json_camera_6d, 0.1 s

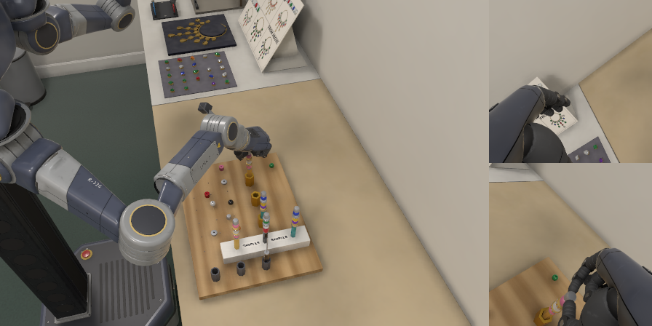R 14 -24 1131, -6 55 83, 79 -48 37, 2, tips 17 34 106, 19 58 108, 7 44 63, -10 41 57, -22 41 52. L -148 -480 1183, 1 67 74, -97 18 -15, 96, tips 15 12 123, 21 -106 124, 4 -106 125, -13 -107 122, -28 -104 102. Base. Camera 974, -1 -67 -74
{"right": {"position": [0.014, -0.024, 1.131], "rotation": [-0.608, -0.678, 0.412, 0.792, -0.482, 0.375], "gripper": 0.002, "thumb": [0.017, 0.034, 0.106], "index": [0.019, 0.058, 0.108], "middle": [0.007, 0.044, 0.063], "ring": [-0.010, 0.041, 0.057], "little": [-0.022, 0.041, 0.052]}, "left": {"position": [-0.148, -0.480, 1.183], "rotation": [0.233, 0.721, -0.653, -0.972, 0.181, -0.147], "gripper": 0.096, "thumb": [0.015, 0.012, 0.123], "index": [0.021, -0.106, 0.124], "middle": [0.004, -0.106, 0.125], "ring": [-0.013, -0.107, 0.122], "little": [-0.028, -0.104, 0.102]}, "base": [0.000, 0.000, 0.000]}

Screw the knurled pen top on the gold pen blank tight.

{"right": {"position": [0.015, -0.023, 1.132], "rotation": [-0.338, -0.792, 0.509, 0.941, -0.279, 0.190], "gripper": 0.000, "thumb": [0.018, 0.039, 0.103], "index": [0.020, 0.052, 0.105], "middle": [0.007, 0.044, 0.063], "ring": [-0.010, 0.042, 0.057], "little": [-0.022, 0.042, 0.051]}, "left": {"position": [-0.148, -0.480, 1.183], "rotation": [0.233, 0.721, -0.653, -0.972, 0.181, -0.147], "gripper": 0.096, "thumb": [0.015, 0.012, 0.123], "index": [0.021, -0.106, 0.124], "middle": [0.004, -0.106, 0.125], "ring": [-0.013, -0.107, 0.122], "little": [-0.028, -0.104, 0.102]}, "base": [0.000, 0.000, 0.000]}
